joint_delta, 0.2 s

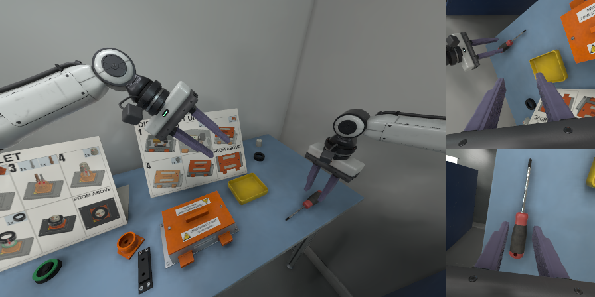R joints 114 66 -119 101 98 -81 -80, 447 -373 929, 0 0 -100, 93 37 0, 40. L joints 95 29 -75 87 117 -69 -121, 491 -43 1123, 0 -71 -71, 0 71 -71, 52. Torso joints 357. Base. Camera 157 -12 1344, 82 -12 -57, -14 -99 0

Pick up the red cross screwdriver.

R458492492499474542507500 B500500500
